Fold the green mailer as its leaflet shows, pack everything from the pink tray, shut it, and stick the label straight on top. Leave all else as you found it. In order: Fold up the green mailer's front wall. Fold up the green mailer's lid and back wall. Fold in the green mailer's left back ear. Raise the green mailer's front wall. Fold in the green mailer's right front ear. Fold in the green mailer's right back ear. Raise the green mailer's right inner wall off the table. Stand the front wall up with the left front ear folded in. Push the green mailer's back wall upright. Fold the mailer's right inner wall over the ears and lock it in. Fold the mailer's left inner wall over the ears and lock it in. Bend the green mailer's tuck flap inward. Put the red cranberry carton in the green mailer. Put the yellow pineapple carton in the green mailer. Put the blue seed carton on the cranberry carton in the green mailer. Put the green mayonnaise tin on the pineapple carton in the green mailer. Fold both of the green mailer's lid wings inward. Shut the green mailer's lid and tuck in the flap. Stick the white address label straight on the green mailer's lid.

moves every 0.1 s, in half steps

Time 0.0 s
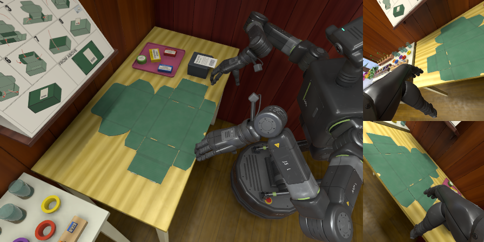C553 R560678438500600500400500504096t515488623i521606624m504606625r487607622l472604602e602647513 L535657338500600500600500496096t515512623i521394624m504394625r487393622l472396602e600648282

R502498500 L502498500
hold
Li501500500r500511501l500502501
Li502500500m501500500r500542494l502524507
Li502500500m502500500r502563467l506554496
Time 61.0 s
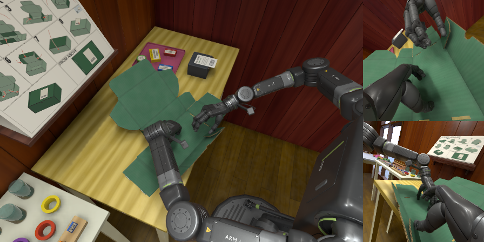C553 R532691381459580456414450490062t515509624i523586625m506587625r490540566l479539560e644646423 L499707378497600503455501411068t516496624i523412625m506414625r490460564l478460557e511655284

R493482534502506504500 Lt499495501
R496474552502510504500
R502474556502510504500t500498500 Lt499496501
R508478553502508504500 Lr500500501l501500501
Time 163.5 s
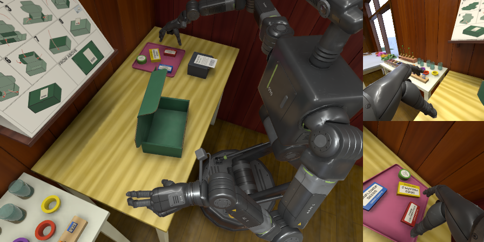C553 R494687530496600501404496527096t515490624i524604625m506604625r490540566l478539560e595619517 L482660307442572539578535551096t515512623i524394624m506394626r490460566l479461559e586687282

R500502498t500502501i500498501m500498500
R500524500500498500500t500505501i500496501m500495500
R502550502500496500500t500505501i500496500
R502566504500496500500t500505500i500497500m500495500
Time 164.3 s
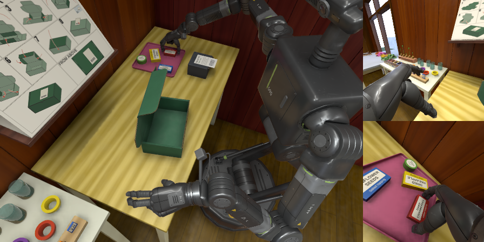C553 R495705531496600501403496524080t515499624i524594626m506593625r490540566l478539560e588621516 L482660307442572539579535551096t515512623i524394624m506394626r490460566l479461559e586687282

Rt500506500i500497500m500495500
R500496498500500500500t500506500i500497500m500495500
Rt500505500i500497500m500495500
Rt500505500i500497500m500495500
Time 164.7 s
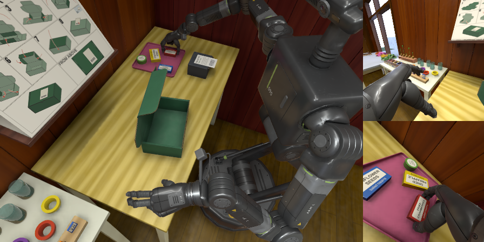C553 R495705531496600501403496524070t515504624i524591626m506589625r490540566l478539560e588621516 L482660307442572539579535551096t515512623i524394624m506394626r490460566l479461559e586687282

Rt499500500i500497500m501500500
Ri500497500m500501500
R500498498i500497500
Rt500502500i500501500m500499500
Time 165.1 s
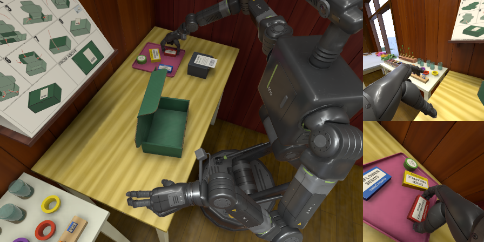C553 R495705531496600501403496524071t515503624i524589626m506589625r490540566l478539560e588621516 L482660307442572539579535551096t515512623i524394624m506394626r490460566l479461559e586687282

Rt501507501i500499500m500497500r500500499l501500499
Rt501512500i500497500m500495499r500500497l501500497
Rt501513500i500495500m500494499
Ri500494500r500500497l501500497
Rm500493500r500500497l501500497
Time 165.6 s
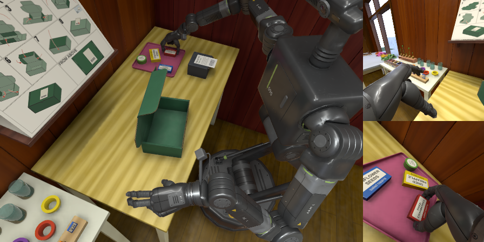C553 R495705531496600501403496524068t515506625i524589626m506589625r490540563l479539557e588621516 L482660307442572539579535551096t515512623i524394624m506394626r490460566l479461559e586687282

R498498498r500500497
Ri499494500r500500497l500500498
Rt500511500r500500497l500500498
hold
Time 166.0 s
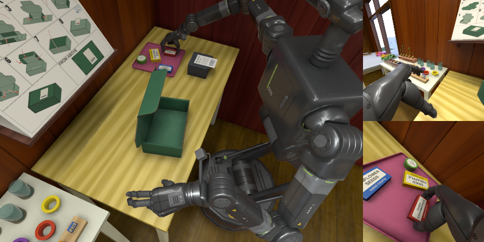C553 R494705531496600501403496524067t515506625i523588625m506588626r490540559l479539553e588621516 L482660307442572539579535551096t515512623i524394624m506394626r490460566l479461559e586687282

Rr500501498l500501498
hold
hold
Rm500494499r499501499l500501499
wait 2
R500458496r500501499l500501499
R501422488
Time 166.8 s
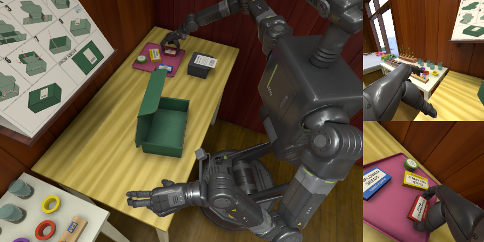C553 R494703531497600501403496524067t515506625i523588625m506588625r490542557l478541551e589620517 L482661307442572539579535551096t515512623i524394624m506394626r490460566l479461559e586687282

R503416458500498500500e542496503
R508438424e534502501 Le500500500
R508460398500498500500
R507470386500498500500
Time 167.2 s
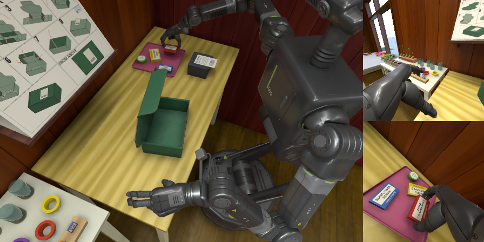C553 R496690521496600501403496523067t515506625i523588625m506588625r490542556l478542551e596620517 L482660307442572539578535551096t515512623i524394624m506394626r490460566l479461559e586687282

R511486383
R509482384500496500500
R509482382
R509482382
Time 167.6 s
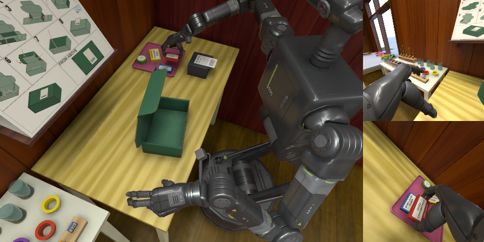C553 R498686494496600502402496521067t515506625i523588625m506588625r490542556l478542551e595619517 L482660307442572539579535551096t515512623i524394624m506394626r490460566l479461559e586687282

R509482382498498500500
R511482381498496498500
R511482381
R509482382500496500500
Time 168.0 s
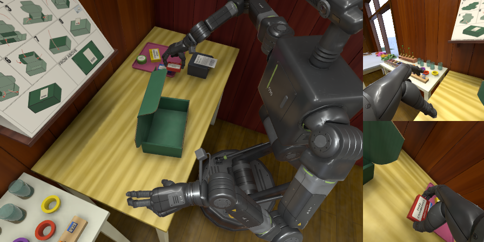C553 R500683473496600501402496519067t515506625i523588625m506588625r490542556l478542551e585620516 L482660307442572539578535551096t515512623i524394624m506394626r490460566l479461559e586687282

R509482382e413498483
R509482384
R503482382500498500500
R499488382500496498500
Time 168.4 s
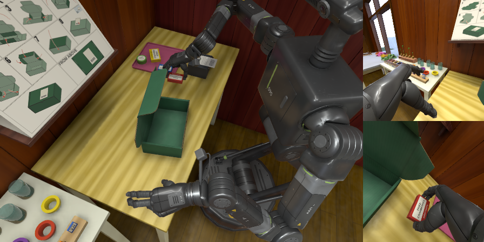C553 R502679449496600501402496518067t515506625i523588625m506588625r490542556l478542551e566620511 L482660307442572539578535551096t515512623i524394624m506394626r490460566l479461559e586687282

R489492381
R481494384e380496422
R477498384498496500500
R479502386
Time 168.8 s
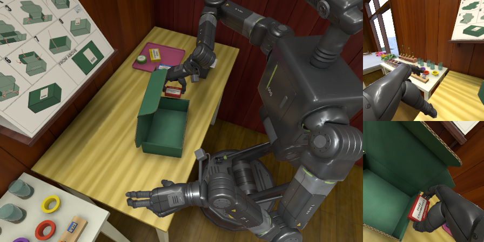C553 R499678422496600501401496516067t515506625i523588625m506588625r490542556l478542551e541619495 L482661307442572539578535551096t515512623i524394624m506394626r490460566l479461559e586687282

R482520400
R484542423500498500500
R491564457e468532449
R497576484e488536475
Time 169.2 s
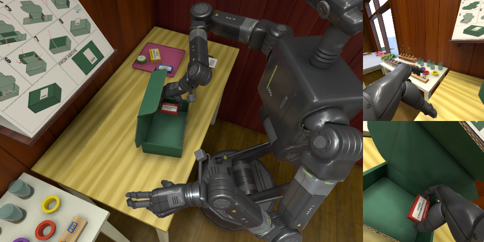C553 R496684406497600501401497514067t515506625i523588625m506588625r490542556l478542551e529625480 L482661307443572539579535551096t515512623i524394624m506394626r490460566l479461559e586687282

R500580500e499540490
R500578504e502542494
R500564502e502536494
R500544500e500524494
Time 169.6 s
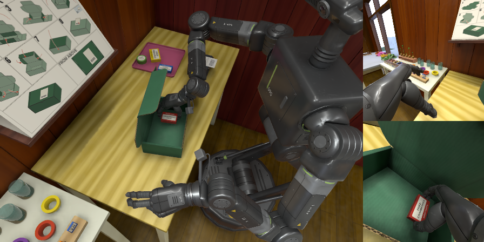C553 R495701405497600501401497514067t515506625i523588625m506588625r490542556l478542551e528633478 L482661307443572539579535551096t515512623i524394624m506394626r490460566l479461559e586687282

R502522500
Rt499511500i500495501r500501500
hold
hold
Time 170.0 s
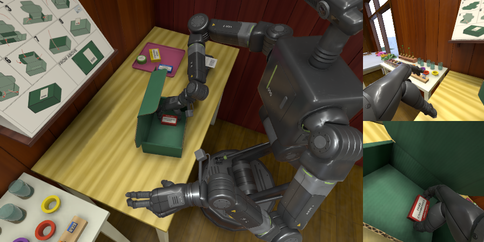C553 R495705405497600500401497514067t514506625i524588626m506588625r490543556l478542551e528634477 L482661307442572539579535551096t515512623i524394624m506394626r490460566l479461559e586687282

hold
hold
R502498502
R502498504
hold
